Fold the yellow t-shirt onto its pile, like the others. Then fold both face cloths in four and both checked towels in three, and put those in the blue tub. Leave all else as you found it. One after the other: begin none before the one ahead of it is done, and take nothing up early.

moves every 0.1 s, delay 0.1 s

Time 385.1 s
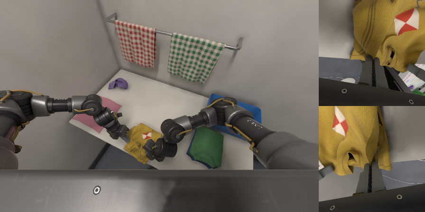C556 R485674287457589511576543451003e569604314 L456674302536589474587457474003e380583303 E500556

R499507496503493499500 L498508497503507499500
R499504498501496499500 L499504499502503500500
L500501500501501500500
hold
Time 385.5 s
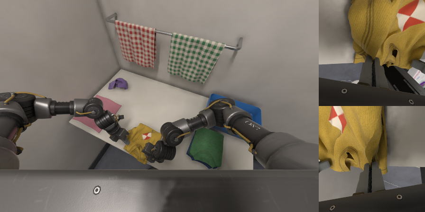C556 R484677285457590510581543459003e568605313 L455677301535590474584457465003e380584303 E500556

hold
R501499499501499500500 L498499500
R502499497 L495498501500501499500
R503500496501499500500 L491498501500502499500e494493498
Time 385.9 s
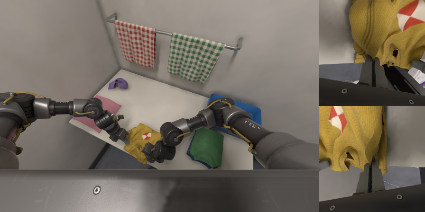C556 R485677285457590510581543460003e568605313 L454677301536590474583457465003e379583302 E500556

R503500495501498500500 L489498501
R502500494501498501500 L489499500500501499500
R501501493 L490501499501502499500
R500505493500499500500 L491505499
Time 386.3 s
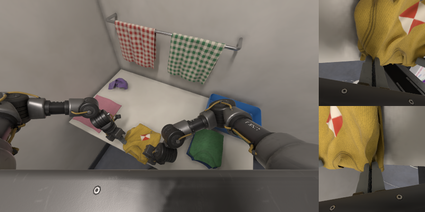C556 R486677282456589511581544462003e570606312 L450677301536589474582456463003e376582300 E500556

R499508493 L493508498
R499508494 L496508498
R500506496 L498506499
R500504498 L499504499
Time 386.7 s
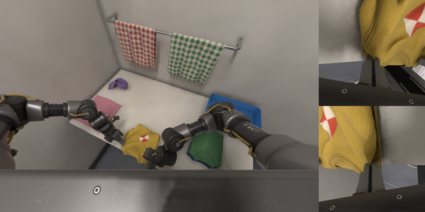C556 R485680280457589510582544463003e570609310 L448680301536589474581456462003e376583299 E500556

hold
hold
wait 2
R501497502499502501500 L501497502499498501500
R502493504498505501500 L504493503498495501500
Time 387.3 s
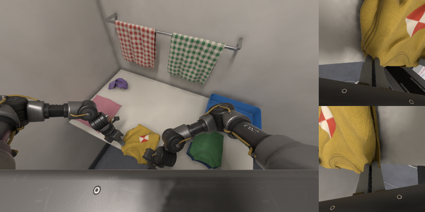C556 R485681280456589510581544462003e570609310 L448680300536589474582456463003e376583299 E500556

R504489506497508501500 L506490504496492502500
R505487507496510502500 L508487505495489502500
R505485509495512502500 L509485507495487502500
R505484511494514502500 L509484508495486503500
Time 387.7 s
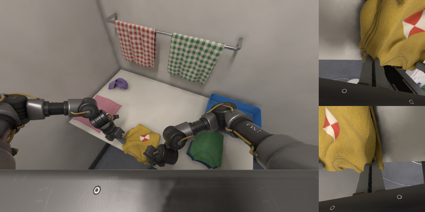C556 R487676283455589511574544449003e573608311 L451675302538589474587456477003e376581300 E500556

R505484511494514503500 L509484509494486503500
R506484511494514503500 L509484509494486502500
R506484511494514503500 L509484510494485502500
R505484511495515502500e500488510 L508484510494485503500
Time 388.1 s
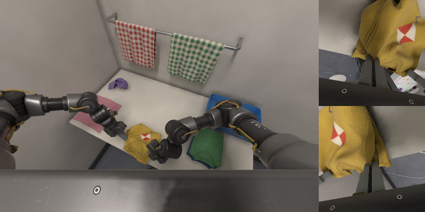C556 R489669288454588513560541431003e576604313 L454669306540588474591459500003e377579302 E500556

R505484512495515502500e499486510 L507484510494485503500
R506485511495515502500e500486509 L506485511495485502500
R506485512494515502500e501486509 L507485512495485502500
R506485512494515502500 L507485511495486503500
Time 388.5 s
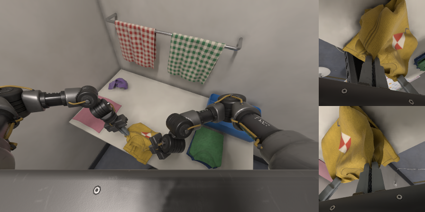C556 R492662293454588516541537417003e576598317 L457662311542588476590463524003e377577303 E500556

R507486512495515502500 L507485511495486503500
R507487512495515502500 L507486512495485502500
R507488513495515502500 L507488513494485502500e504493506
R507489514495515502500 L508490513494485503500
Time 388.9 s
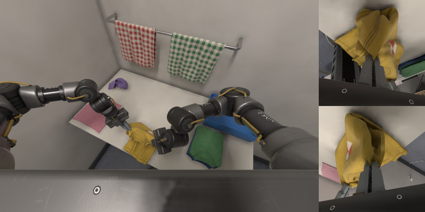C556 R494656298455587519520531407003e577592320 L460656316544587479583469546003e378574306 E500556

R508490514495515503500 L509490514495485503500
R508491514495515503500 L508491515495485502500
R508492515495515503500 L508491515495485502500
R509493515495515503500 L508492515495485502500
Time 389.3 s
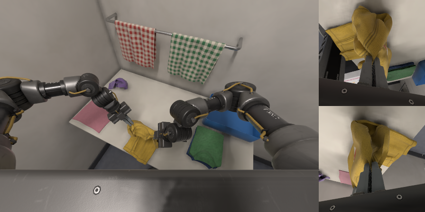C556 R497651304456587523497524403003e580588322 L464651323545587481571477566003e381573308 E500556

R509493516496515503500 L509493516495485501500
R509493516496515503500 L509494516495485501500
R509495515496514502500 L509495515496486502500
R509496513496513502500 L508496514497488502500
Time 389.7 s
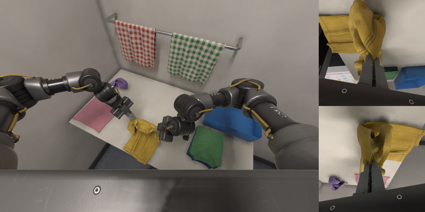C556 R501648311458587526475517405003e585585323 L468648329547587485555484582003e384572310 E500556

R507497511497510502500 L506497511497490501500
R505498508498506501500 L504498508498493501500
R503499504499503500500 L502499504499496501500
hold
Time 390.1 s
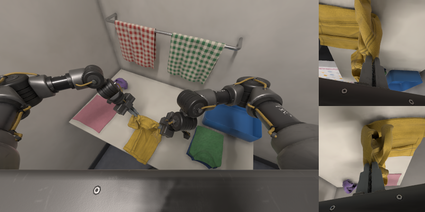C556 R504647316460587528463512408003e587584323 L470647334548587488545488589003e386573312 E500556

R500500500500501500500
hold
hold
hold
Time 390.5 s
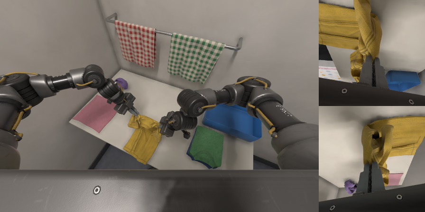C556 R504647316460587528462512408003e587584323 L470647334548587488544488589003e386573312 E500556

hold
hold
hold
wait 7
R502500502499502501500 L501500503499498500500
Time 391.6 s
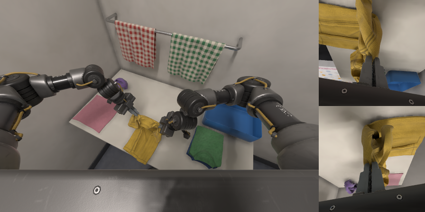C556 R504647316460587528462512408003e587584323 L470647334547587488544488589003e386573312 E500556

R504500506498505501500 L503500507498495500500
R507501510497509502500 L506500510497491500500
R508501512497511503500 L507501513496489501500
R509502514496513504500 L509502515495487501500
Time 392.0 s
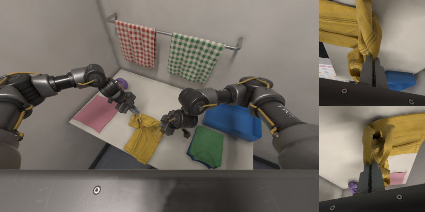C556 R506648319460587529453508412003e591584322 L472648337549587489536492593003e388574313 E500556

R511503516496514504500 L510503516494486500500
R511504515496514504500e517502495 L509504516494485500500
R510505515496515505500e515502494 L509505516495485501500
R509506515496515505500 L509505516495485501500
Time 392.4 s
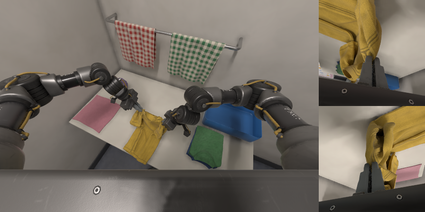C556 R510649326461586532436500423003e598585319 L476649344550586492516501599003e393576315 E500556

R509506516496515504500 L509506515494485500500
R510506515496515504500 L509507515494486500500
R509507514496515504500 L509507515495486501500e512503505
R509508514496514504500 L509507515495485501500
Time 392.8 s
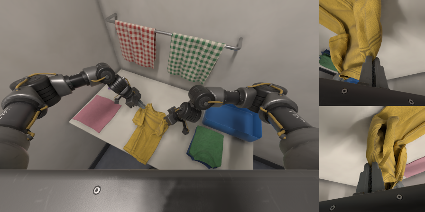C556 R514652332463586535421491440003e602588316 L480652350551586495494509599003e399578317 E500556

R509508515496514504500 L508507515494485500500
R508509514496515505500 L507509514494485501500
R508511513496515504500 L508510513495485501500
R508512514495515504500 L508513513495485501500
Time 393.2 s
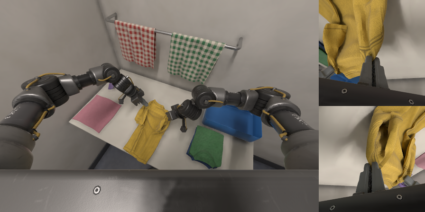C556 R517656338466586538410482459003e604591314 L484656357551586499472518594003e404581318 E500556

R508514514495515504500 L508514514494486501500
R508516513496515504500 L507516514494486501500
R508517513496514504500 L508517513494485501500
R507517513496514504500 L508518512495485501500
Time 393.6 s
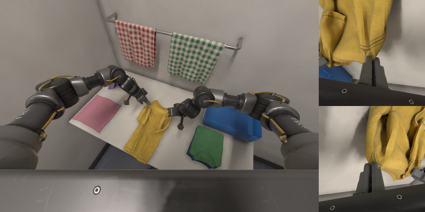C556 R521662344469587539405475481003e605595311 L487662363550587502453526584003e412586319 E500556

R507518512496515504500e499507495 L507518513495485502500
R507518511496515503500 L506519512495485502500
R507519512495515503500 L507519512495485502500
R507521512495515503500 L507520513495485502500
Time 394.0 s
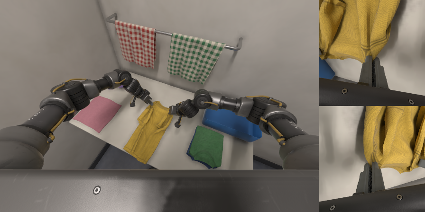C556 R524671350473588539405469504003e604599309 L490671368547588505435531569003e421590320 E500556

R507522512496515502500 L506522513496485502500
R507521510496514502500 L505522511496486502500
R506519509496512502500 L505519509497488502500
R504516506497509501500 L504515507498491502500
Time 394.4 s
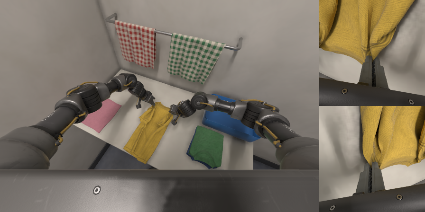C556 R527680355478590538409467527003e600604307 L492680373543590509421533551003e434593320 E500556

R503510505498507501500 L503511505498493502500
R502505502 L501506503
hold
hold
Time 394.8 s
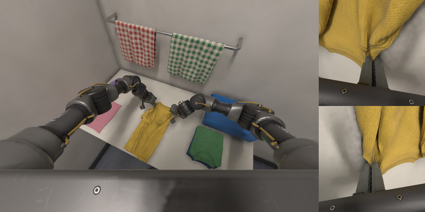C556 R528684357480591537412467535003e599605306 L493684375541591510416533544003e439594319 E500556

hold
R500500500
R500500501 L500500501500499500500
R502501505501501500500 L502502504
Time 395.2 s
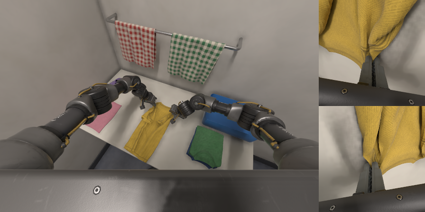C556 R528684357480591537412467534003e599605307 L493684375541591510416533544003e439594320 E500556

R505502509502501499500 L503503507501499499500
R507504510502501498500 L503503509502499499500
R506503510502501499500e499497504 L503503509502499499500
R503501506 L501502506
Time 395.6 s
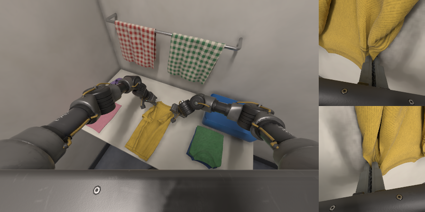C556 R530685360482590540412468535003e598605307 L494685378542590512416533544003e446593319 E500556

R501500503
hold
hold
R501499499500500500528 L499499501500500500528
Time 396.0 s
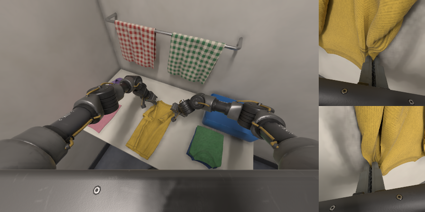C556 R530685362482590540412467534003e599604308 L495685379542590513416533544003e447593320 E500556

R503499498 L497499501
R504500498 L497499502
R504500498 L497499501
R503499498 L497499502
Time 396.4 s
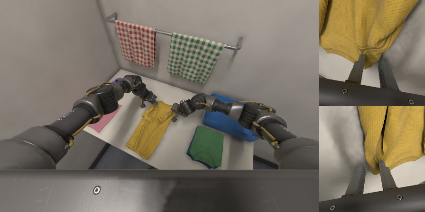C556 R531685361482590540412467534031e600604307 L494685380542590513416533544031e447592320 E500556

R503499498 L496499501
L498499501
hold
hold
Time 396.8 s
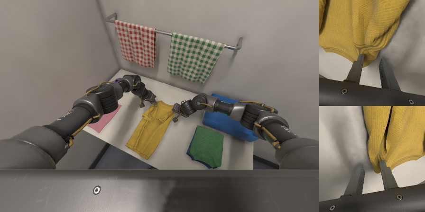C556 R532685360482590540412467535031e601604307 L492685380542590513416533544031e447592320 E500556

hold
R500494497500498499500 L498494498501502500500
R500487494500495498500 L495488497502505501500
R500481490501492497500 L490482496503508502500
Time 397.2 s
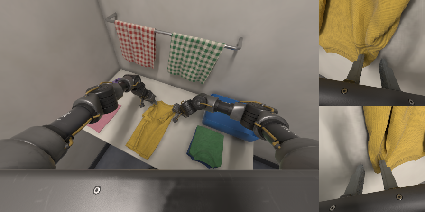C556 R532683360482590540411468533031e602602307 L492683380542590513417532546031e440592320 E500556

R499478487501490496500 L489478494503511502500
R498479486500488496500 L489479490503513502500e469488504
R495483486500486496500 L492483488503514502500
R494488486500486495500 L492487487503514502500
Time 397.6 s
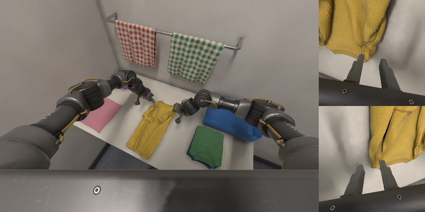C556 R532674354481590538405473517031e605598309 L488675377541591510425527561031e428588322 E500556

R493490487500486495500 L493490486503514502500
R491492488500486496500e496490508 L494493486503514503500
R490493488500485496500 L493493485503515503500
R490494489500485496500 L493493485503515502500
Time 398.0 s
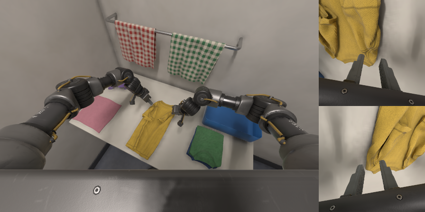C556 R529670348479592534402479496031e603595312 L485671371539592506439521577031e421585322 E500556

R489495488499486496500 L494495485503514502500
R487495490500486495500 L493496485503514502500
R486496491500486495500 L493496484503515503500
R486498492500487496500 L493497486503513502500
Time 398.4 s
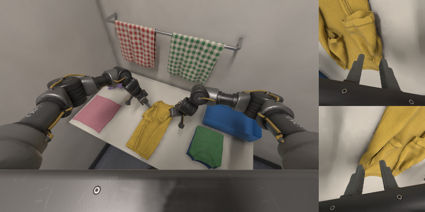C556 R523668344478593529404486474031e598593315 L482668364537593503457515589031e415583321 E500556

R488498494500488497500 L494498487503511502500
R490499495500491497500 L495500489502509502500
R492499496500494498500 L497500492501507501500
R495500498500497499500 L498500496
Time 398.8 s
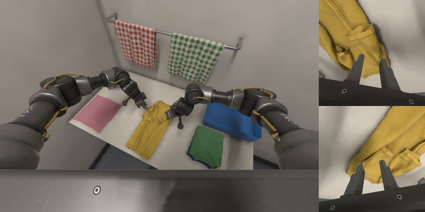C556 R518668341478594526409490460031e594592317 L479668359534594501471510595031e412582321 E500556

L499499498500501500500
hold
hold
R501500500500498500500 L502500498500503501500
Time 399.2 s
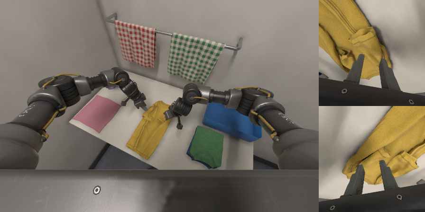C556 R518668341478594526410491458031e593592317 L479668358534594500473510596031e411582321 E500556

R501500499500497500500 L503501495501505502500
R501500499500496500500 L505501492502508502500
R501500499500495499500 L506501490503511503500
R501499500501494499500 L507502489503512504500
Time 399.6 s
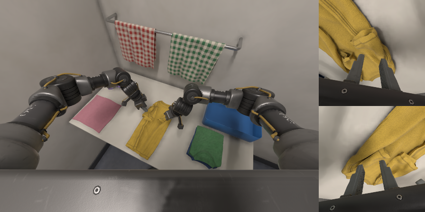C556 R518668341477594525412491454031e594591317 L480668356532595499482507598031e413581322 E500556

R501499499501492499500 L507504488503513504500
R502500499501492499500 L507505488503514504500e510495504
R502500499501493499500 L507506489504515504500
R502500499501493499500 L505507491504515504500
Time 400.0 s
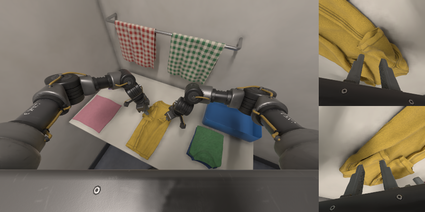C556 R519668340476594524417493444031e596591317 L484670351525597498502502600031e418580323 E500556

R502500499500492498500 L505508491503514504500
R502500499500492498500 L505508492503514504500
R502500499501493499500 L505509493503514504500
R502500499501492499500 L504510494503514504500
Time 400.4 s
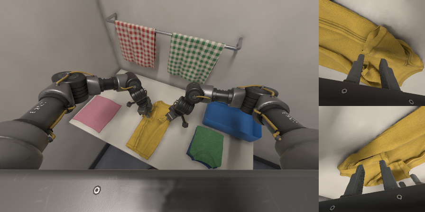C556 R519668340476595521424496435031e597590317 L486674347519598498524497597031e424581324 E500556

R502500499501491499500e502494502 L504510496503512504500
R502500499501489498500 L503513497501508504500
R502500499502487498500 L503515497500504503500
R502500499502487498500 L502517497499503503500
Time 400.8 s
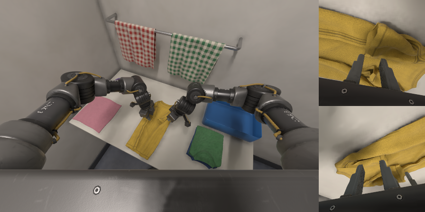C556 R520668340475595519435499424031e597588318 L487679346513599498539497592031e430582324 E500556

R502500499501488498500 L502517498499502502500
R501499499501491499500 L501513499499501502500
R501500499501493499500 L500510499
hold
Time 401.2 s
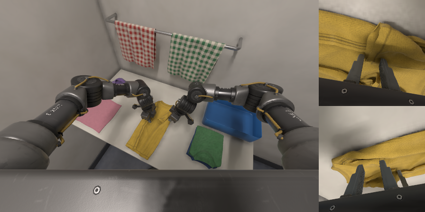C556 R521668339474595518448502415031e598587318 L488685345510599496541500591031e435586323 E500556

L500502499
hold
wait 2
L500499500500501500495
hold
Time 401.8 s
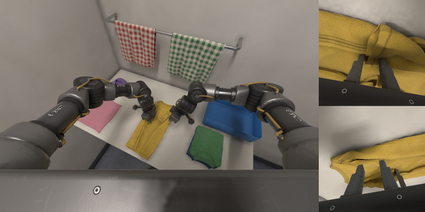C556 R521668339474595517450502414031e598587318 L488686345510599496541499591031e435586323 E500556

L500500500500500500495
L500500500500500500497
hold
hold
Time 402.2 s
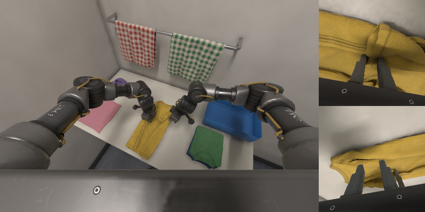C556 R521668339474595517450502414031e598587318 L488686345510599496542499591023e435586323 E500556

L500500500500500500496
hold
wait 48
L500500500500500500494
hold
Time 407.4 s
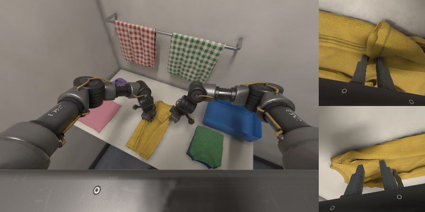C556 R521668339474595517450502414031e598587318 L488686345510599496542499591019e435586323 E500556

hold
hold
L500500499500500500497
hold
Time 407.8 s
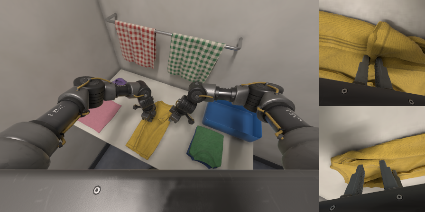C556 R521668339474595517450502414031e598587318 L488686345510599496542500591011e435586323 E500556

hold
L500500500500500500497
hold
L500500500500500500495
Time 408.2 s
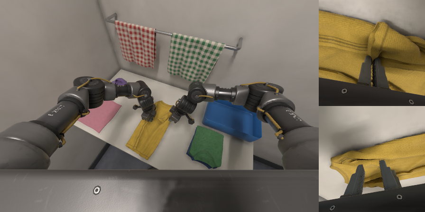C556 R521668339474595517450502414031e598587318 L488686345510599496542500591005e435586323 E500556

hold
hold
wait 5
R499500500500499500500 L499496501499497499500
R498500501 L498492503499494498500
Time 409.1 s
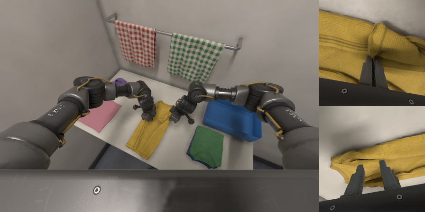C556 R521668339474595517450502414031e598587318 L488686345510599496541500591002e434586323 E500556

R497501501500498499500 L497488506499492497500
R497501501 L497485507498490496500
R496502502499498498500 L497483508498488495500
R496502502499497498500 L496484509498487495500
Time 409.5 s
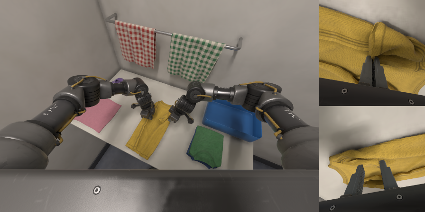C556 R520668340475595516452502412031e596586319 L487681347515599495529500596002e428584324 E500556

R495501502 L496487510497486495500
R495501502499498499500 L496489510496485496500
R495502502 L496491511496485496500
R495502502499499498500 L497492511496486496500
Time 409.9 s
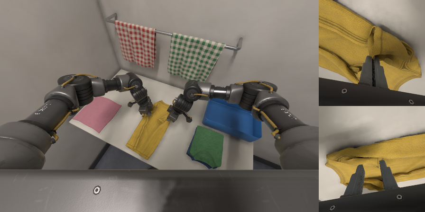C556 R518669341476596514455502411031e592586320 L485675352523597495508503600002e423583323 E500556

R494502502 L497492511496486497500
R494501503499500499500 L496492511496486497500
R495501502499499499500 L496493512496486496500e494497500
R494501502499499499500 L497494512496486496500
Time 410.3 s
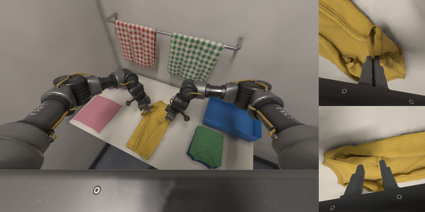C556 R516670342478597512456501410031e588586322 L484672357529596495487510599002e421582323 E500556

R494501502499500498500 L497494512496486497500
R495501502 L497494512496485497500
R494501502499499499500 L496494513496485496500
R494501502499499499500 L496495513495486496500
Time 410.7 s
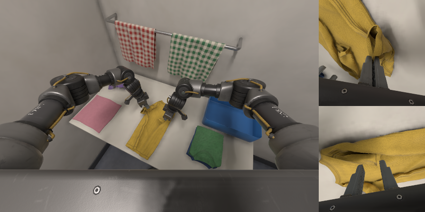C556 R513671343480597511457501410031e583586323 L482669362535594496467517593002e419583323 E500556

R493501502499499499500 L497496513495486497500
R494501503499499499500 L498497513496486497500
R494501503499500498500 L497497514496486496500
R493500502499500498500 L497497515496486496500
